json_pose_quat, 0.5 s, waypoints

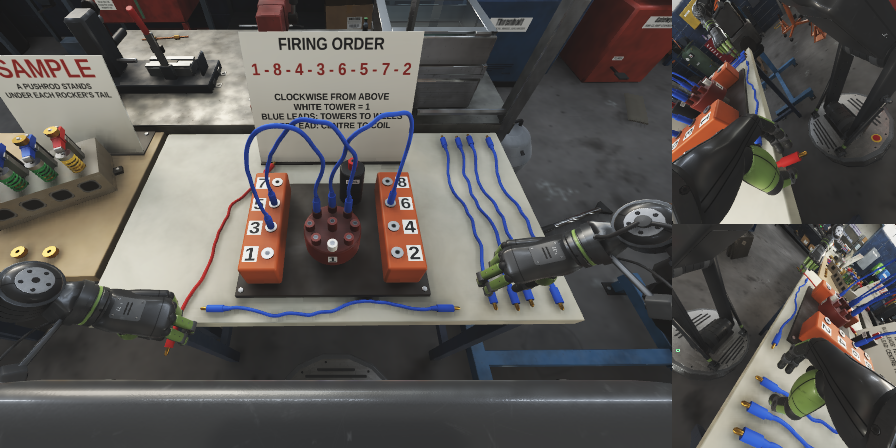R 279 -320 911, 1 -1 -100, 0 100 -1, 40, tips 15 19 124, 24 74 125, 6 74 125, -10 40 66, -21 39 59. L 198 309 871, -3 -1 -100, -2 100 -1, 29, tips 15 -23 124, 24 -66 125, 6 -67 125, -10 -42 58, -22 -40 53. Base. Head 0 57. Camera 90 0 1429, 54 0 -84, 0 -100 0
{"right": {"position": [0.279, -0.320, 0.911], "rotation": [0.003, 0.001, 1.000, -0.004], "gripper": 0.040, "thumb": [0.015, 0.019, 0.124], "index": [0.024, 0.074, 0.125], "middle": [0.006, 0.074, 0.125], "ring": [-0.010, 0.040, 0.066], "little": [-0.021, 0.039, 0.059]}, "left": {"position": [0.198, 0.309, 0.871], "rotation": [0.017, 0.011, -1.000, 0.003], "gripper": 0.029, "thumb": [0.015, -0.023, 0.124], "index": [0.024, -0.066, 0.125], "middle": [0.006, -0.067, 0.125], "ring": [-0.010, -0.042, 0.058], "little": [-0.022, -0.040, 0.053]}, "base": [0.000, 0.000, 0.000], "head": [0.000, 0.999]}

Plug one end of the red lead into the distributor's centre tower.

{"right": {"rotation": [0.003, 0.001, 1.000, -0.003], "index": [0.024, 0.075, 0.125]}, "left": {"gripper": 0.030, "thumb": [0.015, -0.024, 0.124], "index": [0.024, -0.069, 0.125], "middle": [0.006, -0.070, 0.125], "ring": [-0.010, -0.041, 0.065], "little": [-0.021, -0.040, 0.059]}}
